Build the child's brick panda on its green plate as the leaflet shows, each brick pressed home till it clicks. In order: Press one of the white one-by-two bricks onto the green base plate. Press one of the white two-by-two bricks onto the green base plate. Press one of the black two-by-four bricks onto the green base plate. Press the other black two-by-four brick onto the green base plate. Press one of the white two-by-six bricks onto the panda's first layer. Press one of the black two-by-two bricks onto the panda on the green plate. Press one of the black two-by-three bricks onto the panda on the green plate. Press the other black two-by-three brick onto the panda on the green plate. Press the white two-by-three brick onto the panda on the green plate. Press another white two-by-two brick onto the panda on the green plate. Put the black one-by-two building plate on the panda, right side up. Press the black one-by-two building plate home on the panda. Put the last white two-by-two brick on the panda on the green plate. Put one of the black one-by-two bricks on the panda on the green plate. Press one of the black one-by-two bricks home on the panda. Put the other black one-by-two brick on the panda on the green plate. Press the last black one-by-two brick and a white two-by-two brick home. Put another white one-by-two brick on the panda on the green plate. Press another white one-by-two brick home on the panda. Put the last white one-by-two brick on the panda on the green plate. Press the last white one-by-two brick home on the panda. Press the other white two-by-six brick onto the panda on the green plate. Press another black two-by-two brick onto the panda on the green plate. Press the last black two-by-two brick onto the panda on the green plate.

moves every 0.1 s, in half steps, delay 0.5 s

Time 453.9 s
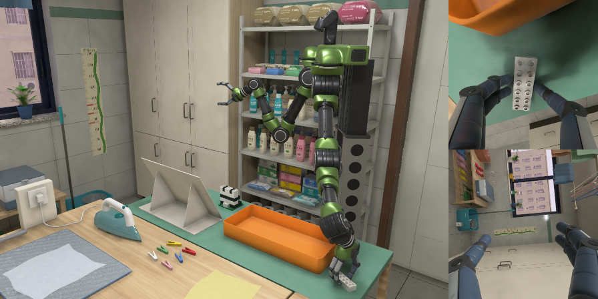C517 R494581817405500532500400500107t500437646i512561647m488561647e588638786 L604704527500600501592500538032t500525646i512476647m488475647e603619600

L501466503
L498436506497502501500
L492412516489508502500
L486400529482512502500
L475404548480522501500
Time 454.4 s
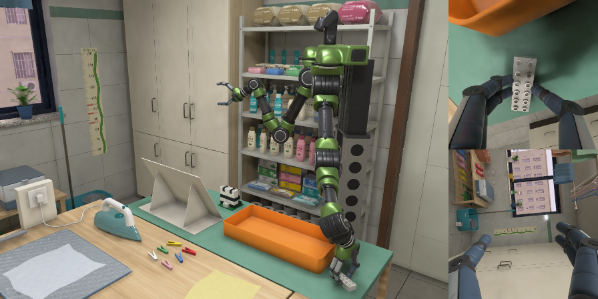C517 R494581817405500532500400500107t500437646i512561647m488561647e588638786 L604704527500600501592500538025t500520644i512478646m488478646e603619600

L456426581486536500500
L437452609494550498500
L424474628501560496500
L421484633506564494500
L420488634512566493500
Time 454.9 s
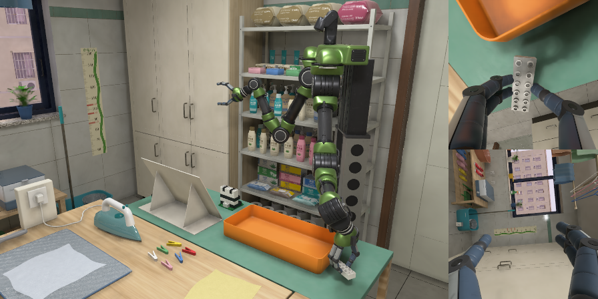C517 R494581817405500532500400500107t500437646i512561647m488561647e588638786 L603691529499600495594503535025t500520644i512478646m488478646e604628610

L418490633513566494500
L418490633513566494500
L418490633513566494500
L418490633509566497500
L420490634506566499500
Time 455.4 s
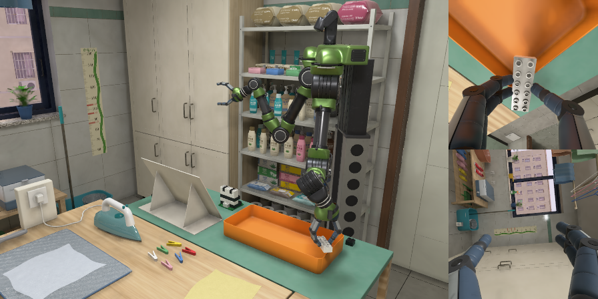C517 R494581818405500532500400500107t500437646i512561647m488561647e588638786 L589680551498599490600502499025t500520644i512478646m488478646e603640636

L419490636502566501500
L419490636502566501500
L420490634502566501500
L418490633502566501500
L418490633502564501500
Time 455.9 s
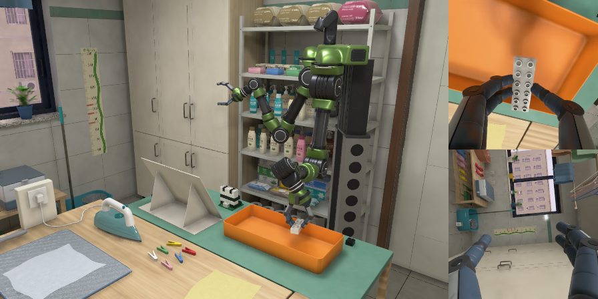C517 R494581818405500532500400500107t500437646i512561647m488561647e588638786 L570677581500600499587499450025t500520644i512478646m488478646e607645655

L417490635503564502500
L417490635503566502500
L417490635503566502500
L417490635502566501500
L417490635502566501500
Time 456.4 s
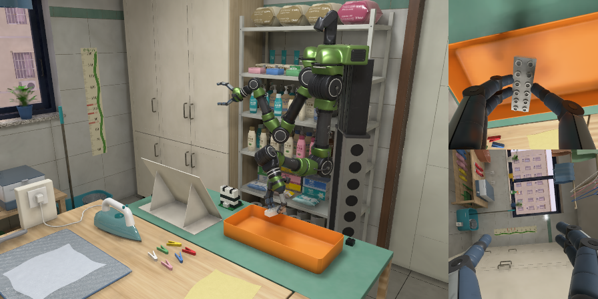C517 R494581818405500532500400500107t500437646i512561647m488561647e588638786 L552675611501600499552499414025t500520644i512478646m488478646e615645665

L417490635503566502500t500472486i500528488m500528488
L417490635504566501500
L417490635504566501500
L418492633502564501500
L422498628502562501500
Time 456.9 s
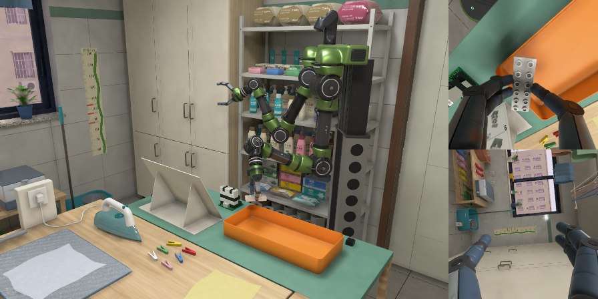C517 R494581818405500532500400500107t500437646i512561647m488561647e588638786 L533673640501600499504499400025t500520644i512478646m488478646e613645664

L433508611502554501500
L452524579503538502500
L473532544503522502500
L489524519
hold
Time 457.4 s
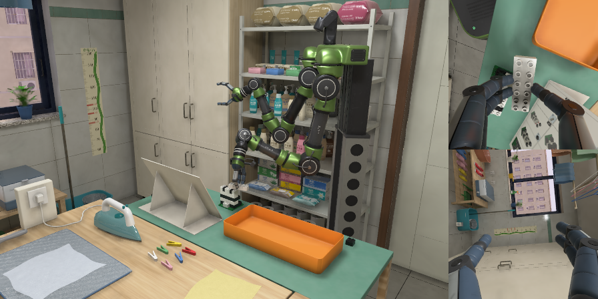C517 R494581818405500532500400500107t500437646i512561647m488561647e588638786 L515671669501600499456500410025t500520644i512478646m488478646e601644667

hold
hold
hold
hold
hold
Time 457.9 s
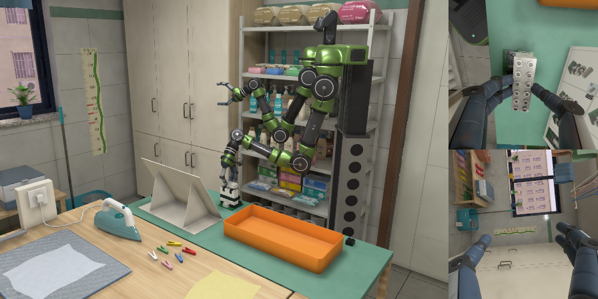C517 R494581818405500532500400500107t500437646i512561647m488561647e588638786 L504676686501600499433500425025t500520644i512478646m488478646e594643671

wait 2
L505500496503500495500
L506500494507500493500
L503504495
L502508497
L503510499501500498500
L503510499
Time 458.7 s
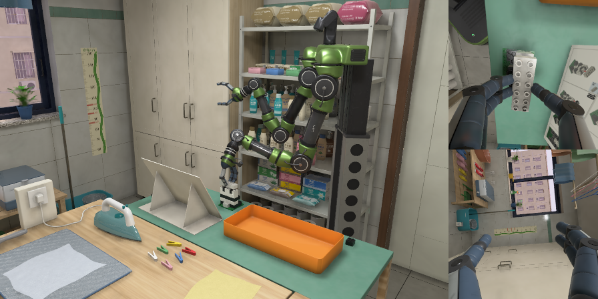C517 R494581818405500532500400500107t500437646i512561647m488561647e588638786 L504676686500600500433500426025t500520644i512478646m488478646e595643671

L503512499t500472487
L501514498
L503520499
L503524499
L504530498t500470485i500526490m500526490
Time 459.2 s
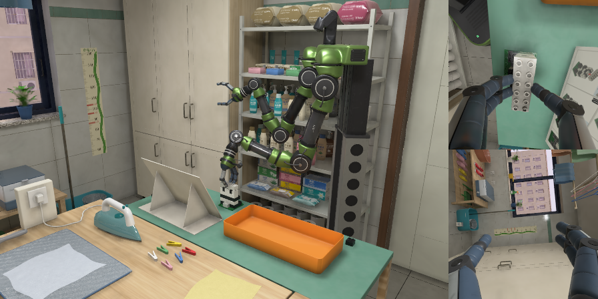C517 R494581818405500532500400500107t500437646i512561647m488561647e588638786 L505678685504600503433505426025t500520644i512478646m488478646e594643671

L502536497
L504542498
L504544498
L506540499497500501500
L506534499494500501500
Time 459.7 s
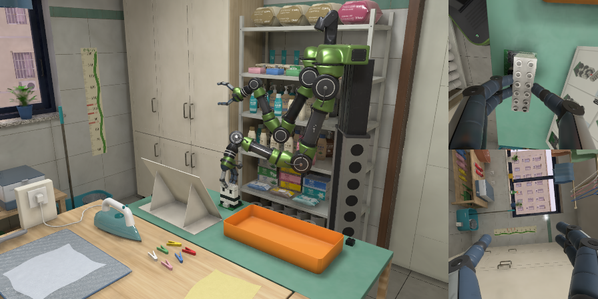C517 R494581818405500532500400500107t500437646i512561647m488561647e588638786 L505678685503600503433505426025t500520644i512478646m488478646e594643671

hold
L506528499
L504528498503500495500
L504528498508500491500
hold
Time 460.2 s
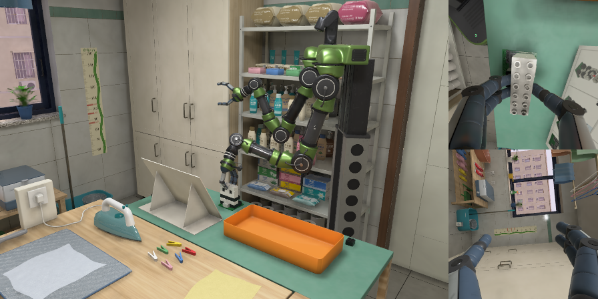C517 R494581818405500532500400500107t500437646i512561647m488561647e588638786 L505681685502600503433504426024t500519643i512477646m488477646e595643671

L504526498
L506518499498500499500
L507508500496500502500
L507500500
L506496499497500501500
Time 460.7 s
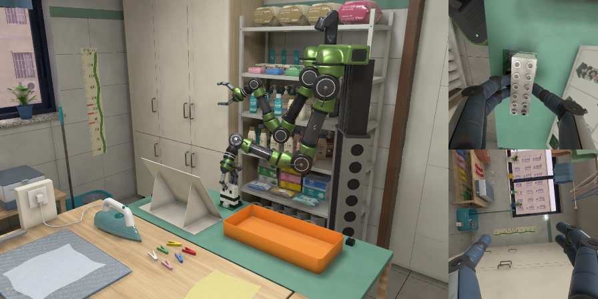C517 R494581818405500532500400500107t500437646i512561647m488561647e588638786 L504681685504600505433506426024t500518643i512477646m488477646e594643671

L506496499
hold
hold
hold
hold
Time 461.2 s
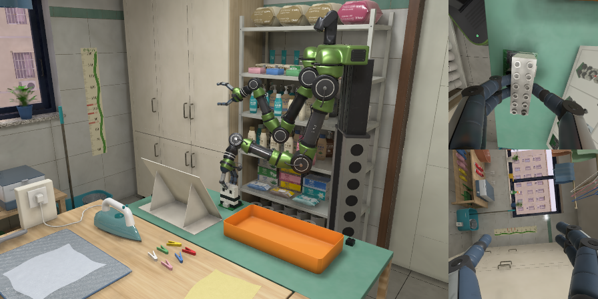C517 R493582818405500532500400500107t500437646i512561647m488561647e588638786 L505681685504600504433506426025t500519643i512477646m488477646e595643671

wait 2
Lt500485494i500514496m500514496
Lt500499500i500501500m500501500
Lt500501500i500499500m500499500
Lt500502500i500497500m500497500
Lt500503500i500496500m500496500
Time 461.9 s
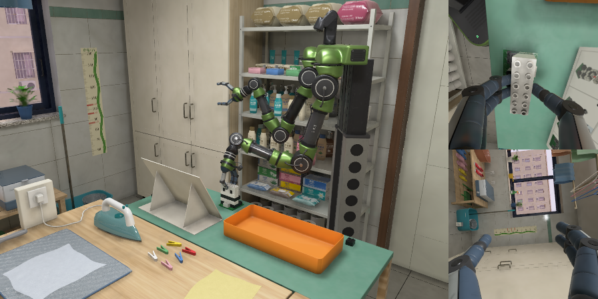C517 R494581818405500532500400500107t500437646i512561647m488561647e588638786 L505681685504600503433505426025t500519643i512477646m488477646e595643671

Lt500505500i500496500m500496500
Lt500507501
hold
Lt500504501
hold
hold
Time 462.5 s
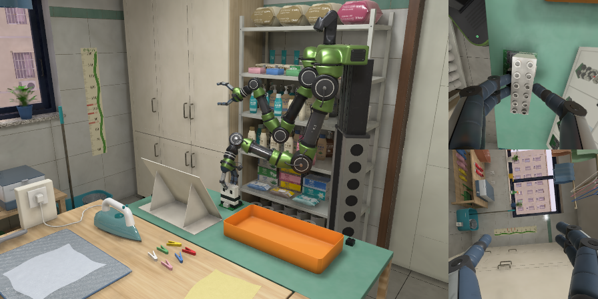C517 R494581818405500532500400500107t500437646i512561647m488561647e588638786 L505680685504600503433505426033t500523644i512473647m488473647e595643671

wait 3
L501486498
L501464498
L501436498
L503416499
L503424499
L502452501
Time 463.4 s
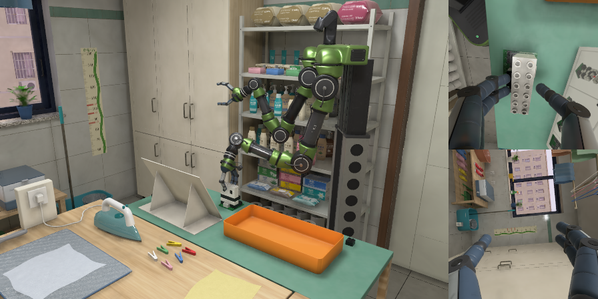C517 R494581818405500532500400500107t500437646i512561647m488561647e588638786 L505680685504600503433505426041t500530645i512471647m488471647e595643671

hold
hold
hold
hold
hold
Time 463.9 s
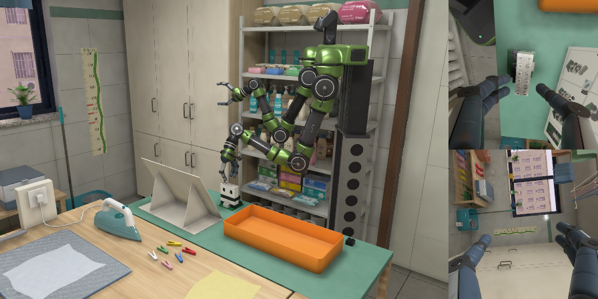C517 R494581818405500532500400500107t500437646i512561647m488561647e588638786 L505666685504600504433505426041t500530645i512471647m488471647e592642672

L501500498
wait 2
B501498503
B506493512
L503500499 B512485525
B518476538
B524469549
B530464558
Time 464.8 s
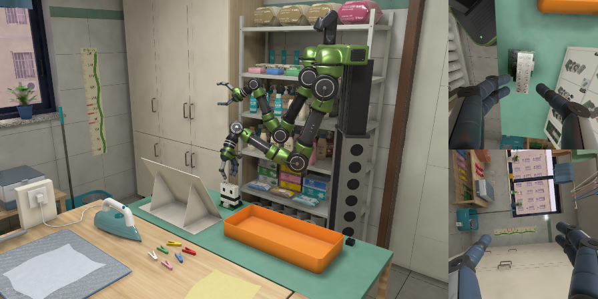C517 R494581818405500532500400500107t500437646i512561647m488561647e588638786 L505665685504600503433505426041t500530645i512471647m488471647e590642672

B533460565
B536457571
B537456574
B538456575
B537457572
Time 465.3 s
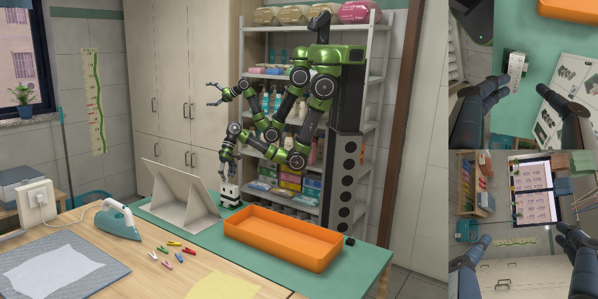C517 R473581810402500519500400500107t500437646i512561647m488561647e574638790 L502665680503600504444505417041t500530645i512471647m488471647e589642677

B534460568
B530464561
B526469552
B520475541
B514482529
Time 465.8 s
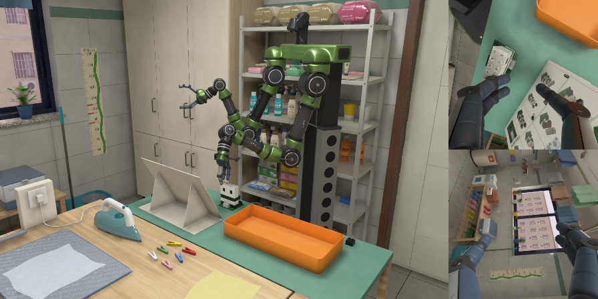C517 R434581785400500491500400500107t500437646i512561647m488561647e537638794 L497665668502600505468505405041t500530645i512471647m488471647e582642689

B507490516
R507496500
hold
hold
hold
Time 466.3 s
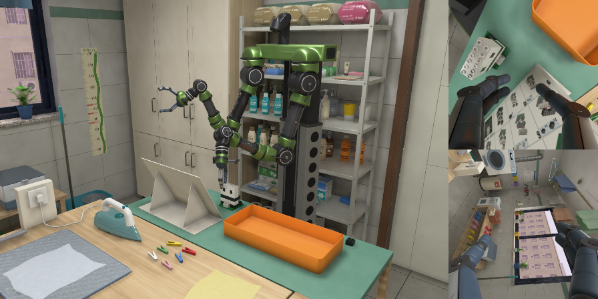C517 R410582761404500472500400500107t500437646i512561647m488561647e508638789 L496666658502600505488505401041t500530645i512471647m488471647e575642696

hold
hold
hold
hold
hold
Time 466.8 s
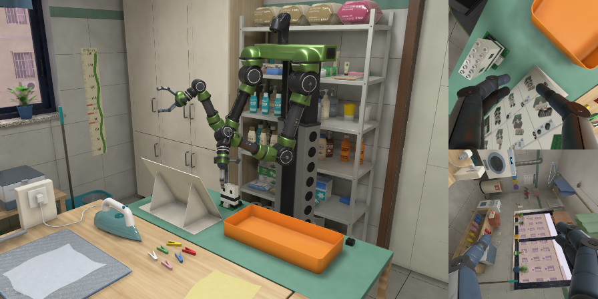C517 R410581758405499470501400500107t500437646i512561647m488561647e505638788 L497665658501600505490505401041t500530645i512471647m488471647e574642697

hold
hold
hold
L531504487500494500500t500508501i500493500m500493500
L562510472500488500500t500516501i500485500m500485500
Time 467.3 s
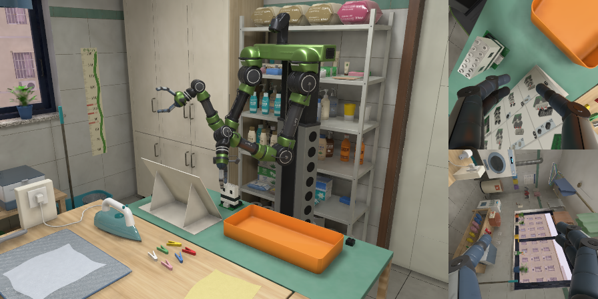C517 R409581758405500470500400500107t500437646i512561647m488561647e505638788 L497666658501600505490505401041t500530645i512471647m488471647e574642697

L602516452498480499500t500514500
L624520441498474499500
L638522434498472499500
L641524433498470499500
L642524431497470498500
L642524431497470498500
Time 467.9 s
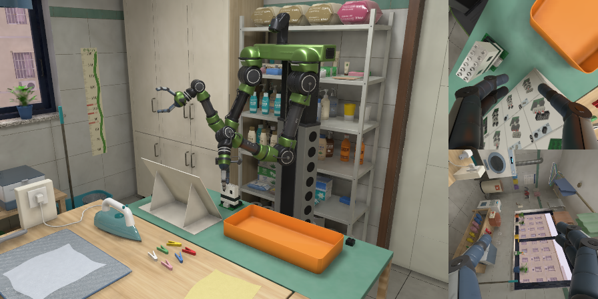C517 R409582758405500470500400500107t500437646i512561647m488561647e505638788 L503667655501600505494505400060t500539646i512462647m488462647e580644698

L642524431497470498500
L644524432497470498500
L644524432497470498500
L644524432497470498500
L643524430497470498500
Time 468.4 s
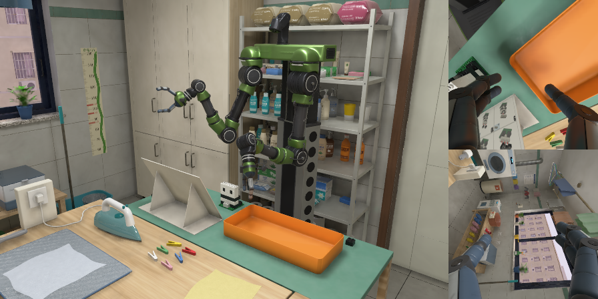C517 R410581758405500470500400500107t500437646i512561647m488561647e505638788 L530671641500600505514505401071t500545645i512456647m488456647e594645703

L643526430497470498500
L643524430495470497500
L643524430495470497500
L645524431497470498500
L645526431497470498500
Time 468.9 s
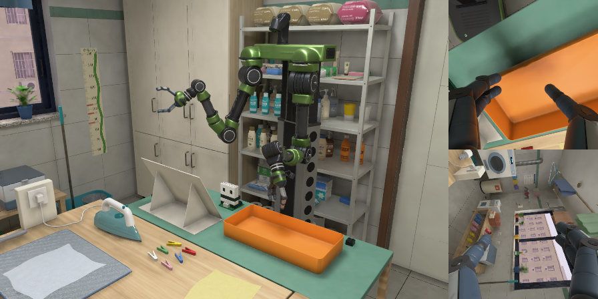C517 R410581758405500470500400500107t500437646i512561647m488561647e505638788 L562677626500600504536504407071t500545645i512456647m488456647e601645710

L643528430497470498500
L642530431497470498500
L639534432497472498500
L632540436497474498500
L600550451497480498500
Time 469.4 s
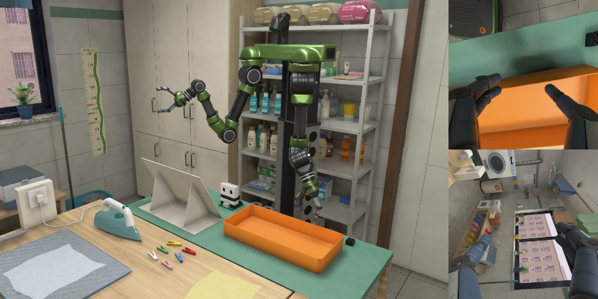C517 R410581758405500470500400500107t500437646i512561647m488561647e505638788 L593683611499600502557502418071t500545645i512456647m488456647e598645707

L563554470498486499500
L531540487
hold
L503504499
hold
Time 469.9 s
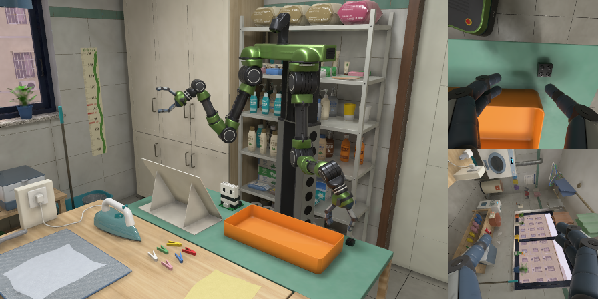C517 R410581758405500470500400500107t500437646i512561647m488561647e505638788 L624690596499600501574501433071t500545645i512456647m488456647e599645692

hold
L501514498499502497500t500496500i500504500m500504500
L502526497t500488500i500511500m500512500
L501532498t500488500i500512500
L500526500498502499500t500488500i500512500m500512500
